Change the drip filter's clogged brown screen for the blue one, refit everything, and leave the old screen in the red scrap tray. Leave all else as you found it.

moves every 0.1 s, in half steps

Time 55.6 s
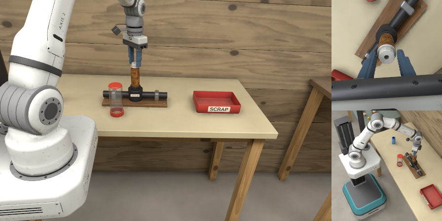C531 R471591497500600500438500578039e443487420

R500500500498616500500
R500500500498618500500
R500500500500618500500
R500500500500616500500
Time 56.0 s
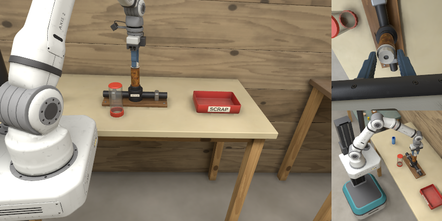C531 R471591497500600500508500600039e443487421

R500498500500616500500
R500500500500618500500
R500500500500618500500
R500500500498616500500
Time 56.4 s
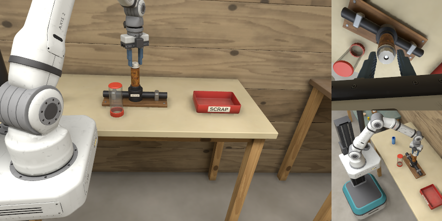C531 R471591497500600500587500550039e443487420

R500500500498608500461
R498500500500570500500
hold
R500498500500504500500
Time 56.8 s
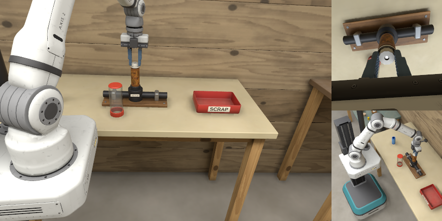C531 R470591497500600500600500500028e443487421

R500498500500492500500
R500498500500452500500
R500498500502410500500
R500498500502388500500
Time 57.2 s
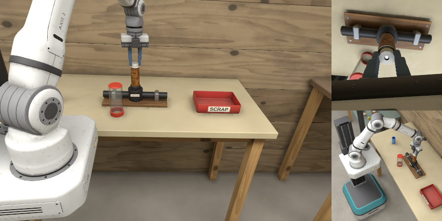C531 R470591497500600500597500523027e443487421

R500498500502384500500
R502498500500382500500
R502498500500382500500
R502498500502382500500
